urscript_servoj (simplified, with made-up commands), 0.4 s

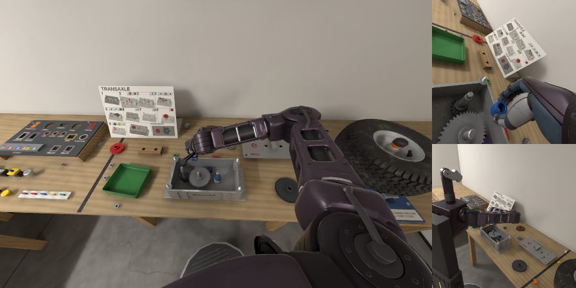R joints 77 40 -98 117 37 -67 76, 485 -59 174, 0 0 -100, 97 24 0, 21, tips 13 22 104, 20 55 105, 6 56 105, -8 36 47, -19 35 43. Torso joints 805. Base. Head -20 50. Camera 123 -29 672, 60 -22 -77, -34 -94 0
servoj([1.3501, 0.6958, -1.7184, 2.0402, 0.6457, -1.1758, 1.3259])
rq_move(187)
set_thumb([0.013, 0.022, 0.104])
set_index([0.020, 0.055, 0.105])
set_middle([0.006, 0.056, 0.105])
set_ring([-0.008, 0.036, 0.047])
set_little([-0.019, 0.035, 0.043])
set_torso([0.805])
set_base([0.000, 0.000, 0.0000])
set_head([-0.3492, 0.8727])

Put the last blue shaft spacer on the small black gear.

servoj([1.3558, 0.5761, -1.7023, 2.0324, 0.6772, -1.1708, 1.2632])
rq_move(235)
set_thumb([0.014, 0.030, 0.103])
set_index([0.019, 0.050, 0.104])
set_middle([0.005, 0.054, 0.104])
set_ring([-0.009, 0.036, 0.047])
set_little([-0.018, 0.035, 0.043])
